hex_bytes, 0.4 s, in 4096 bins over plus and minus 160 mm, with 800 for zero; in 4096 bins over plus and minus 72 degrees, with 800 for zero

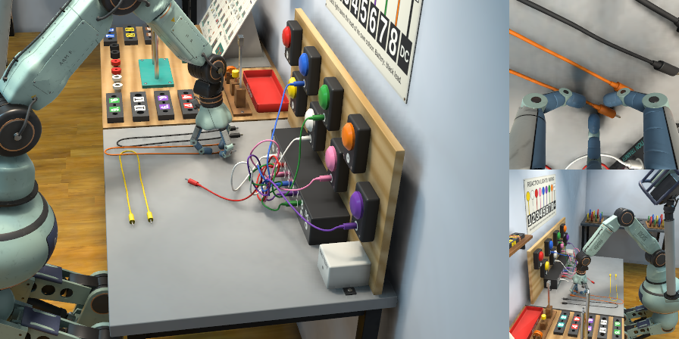R -62 984 1710, 12 99 1, 99 -12 9, 29, tips 0 -22 131, 20 11 133, -20 11 133. Base. Camera 988, 2 52 86, 100 -4 0

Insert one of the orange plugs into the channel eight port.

8167FB7D1800800800C948007F8810800800800800800800800800800
